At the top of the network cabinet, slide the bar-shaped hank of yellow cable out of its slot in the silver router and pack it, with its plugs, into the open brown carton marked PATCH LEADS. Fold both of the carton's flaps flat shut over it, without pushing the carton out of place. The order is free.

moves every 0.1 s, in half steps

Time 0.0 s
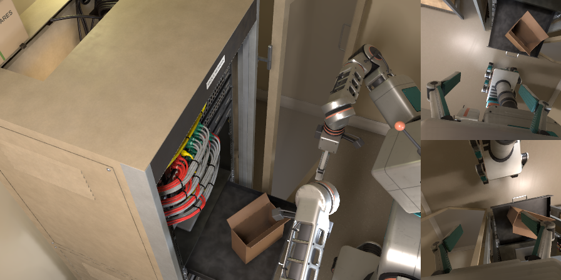C552 R582812473500600500459500409144e622765545 L551788385500600500541500591144e530756310

R500500500500500500460
R491498496490504503460
R476494488477510507460
R463488481464514509460
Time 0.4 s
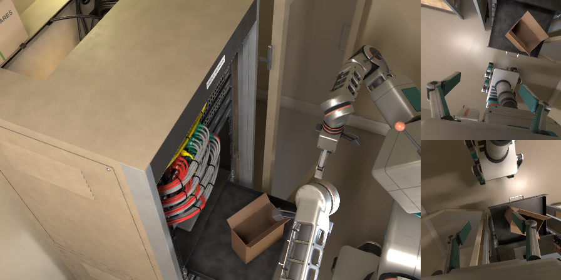C552 R580811472498600494456493410095e622767546 L551788385500600500541500591144e530756310

R454484476457516513460
R451478471454516515460
R450474469454518515460
R451468467454518515460
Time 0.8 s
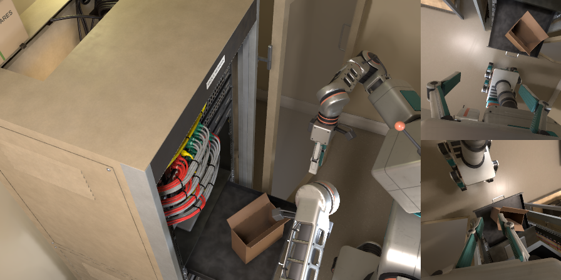C552 R572808468488595470450468420037e624777551 L551788385500600500541500591144e530756310

R450464468454518515473
R450460468452516516500
R449456470452516516500
R450452472452516516500
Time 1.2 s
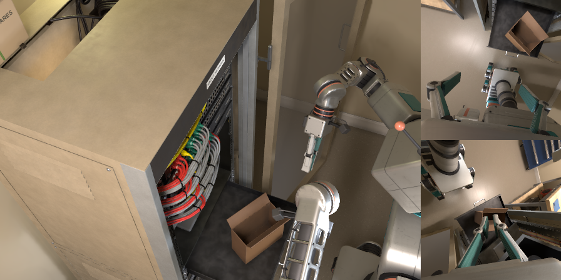C552 R565802463478584451447447433014e626787553 L551788385500600500541500591144e530756310

R450448472452518516500
R449444475452518516500
R448440477454518515500
R448436482454516515500
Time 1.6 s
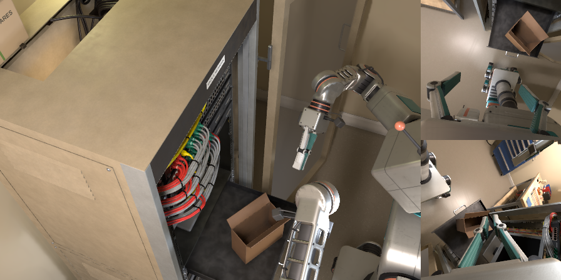C552 R557793459465567434447428455014e627796554 L551788385500600500541500591144e530756310

R449434484454516515500
R449432488452518516500
R449432493452518516500
R449430497453518518500
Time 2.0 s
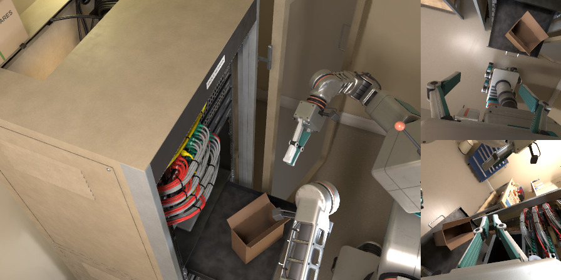C552 R547781457452542423452414483014e626805554 L551788385500600500541500591144e530756310

R450430499453518518500
R450428503455520517500
R453428509454520515500
R454428515454520515500
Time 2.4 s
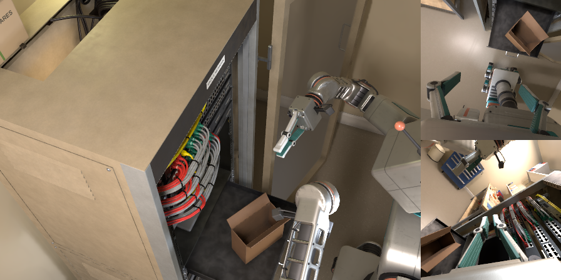C552 R539770458441517421460409510014e625813552 L551788385500600500541500591144e530756310

R453432518454520515500
R455434521455520517500
R456436527455522517500
R457438531454522515500
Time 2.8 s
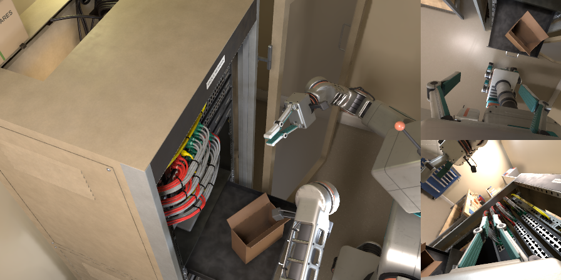C552 R532759462432492427470412537014e624821549 L551788385500600500541500591144e530756310

R459440534454522515500e481560467
R461446538455524514500e474566457
R462450540455524514500
R464456543455526512500
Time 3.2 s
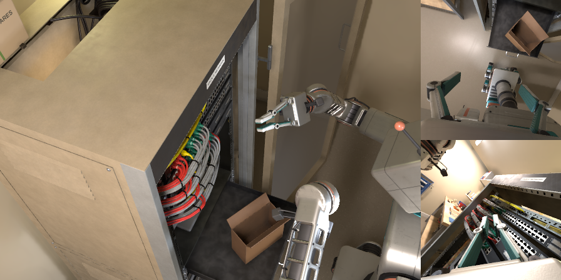C552 R526750468425470441483422560014e620830544 L551788385500600500541500591144e530756310

R465460545455526512500
R467466549456526511500
R470470551456528511500
R477478543463524508500
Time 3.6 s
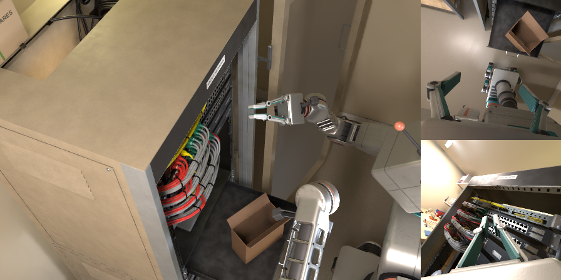C552 R521744475421453461498438579014e612844530 L551788385500600500541500591144e530756310

R485488528
hold
hold
hold
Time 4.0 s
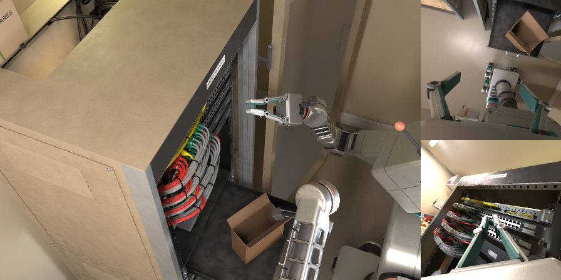C552 R519743478420450468502444583014e609849521 L551788385500600500541500591144e530756310

hold
hold
R501500497
R504496491501496502500
R508492480502494504500
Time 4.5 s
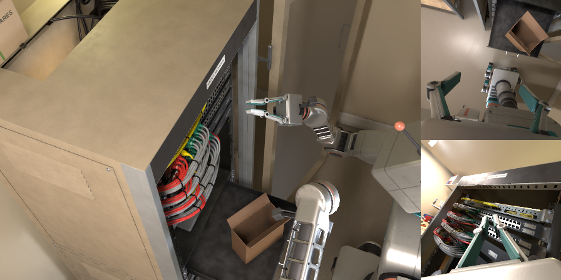C552 R520743477420449468502444583014e608849521 L551788385500600500541500591144e530756310

R511488469503490505500
R516484458504486507500
R522480446504480507500
R526478437505476509500
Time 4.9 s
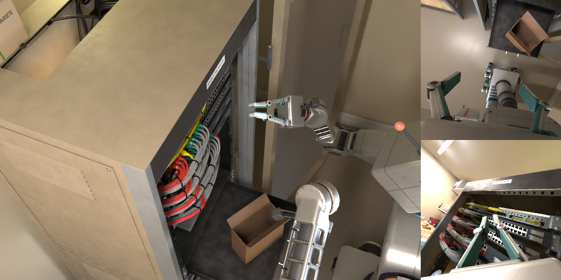C552 R522741471424447462499443582014e607848521 L551788385500600500541500591144e530756310

R531476430503472510500
R538474426504470512500e495470521
R544472423502468512500e494466523
R550470422500466513500e493460526
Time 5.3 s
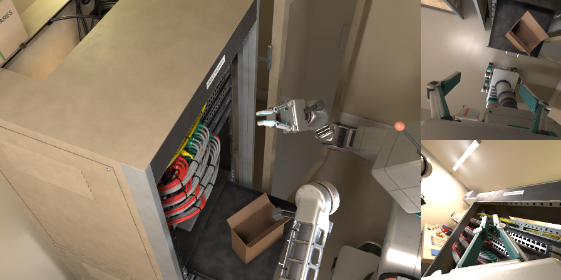C552 R527737460434444450489441580014e606843524 L551788385500600500541500591144e530756310

R553470423499464512500
R553470428496462509500
R553470432493462508500
R550468440490462507500
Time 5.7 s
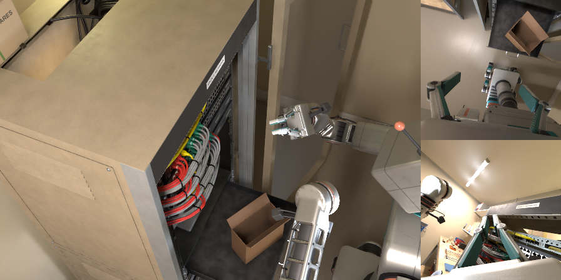C552 R535732448449440439477441577014e604837527 L551788385500600500541500591144e530756310

R548468448487464505500
R541466461485466501500
R535466468481468498500e496436531
R527462477478472496500e497430533
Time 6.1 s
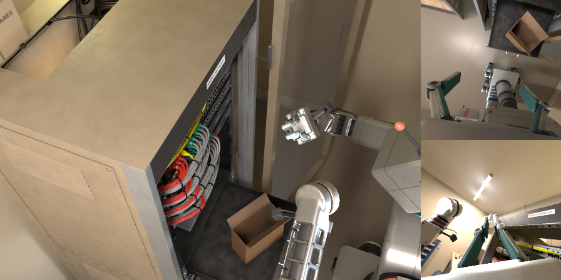C552 R542727440463434435463447576014e603828531 L551788385500600500541500591144e530756310

R516462487474476493500e496430527
R503462496472482490500e497428524
R488464506470488486500e499424523
R476468515469496484500e499422521
